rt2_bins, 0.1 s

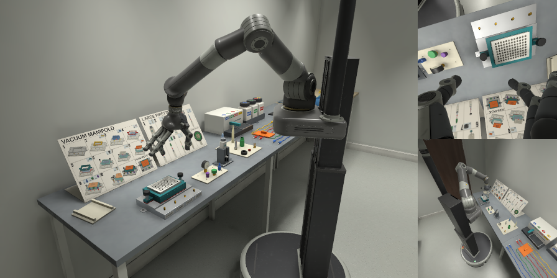R 597 202 1001, 9 -1 -100, 67 74 5, 103, tips 0 -69 176, 30 125 157, 0 57 178, -30 125 157. Base. Camera 171 1300 1467, 22 -91 -34, -97 -23 -1

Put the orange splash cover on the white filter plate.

0 126 106 133 129 123 111 115 128 130 128 128 128 128 128 125 128 128 128 128 128 128 128
